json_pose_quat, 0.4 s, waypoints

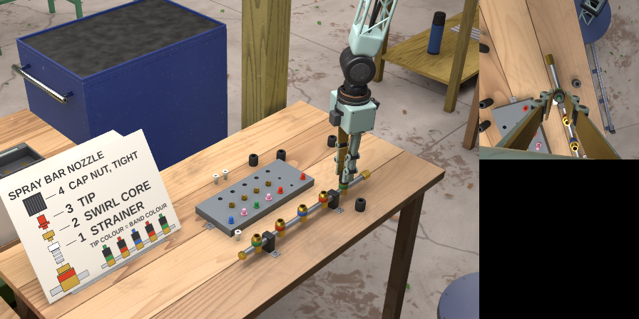R 644 61 108, 1 1 -100, -38 93 0, 29. Base. Camera 890 1667 1248, 3 -82 -57, -100 -4 0
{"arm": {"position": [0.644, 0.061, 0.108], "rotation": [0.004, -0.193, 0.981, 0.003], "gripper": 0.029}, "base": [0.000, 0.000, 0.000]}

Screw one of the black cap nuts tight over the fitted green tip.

{"arm": {"position": [0.644, 0.062, 0.108], "rotation": [-0.001, -0.133, 0.991, -0.001], "gripper": 0.020}}
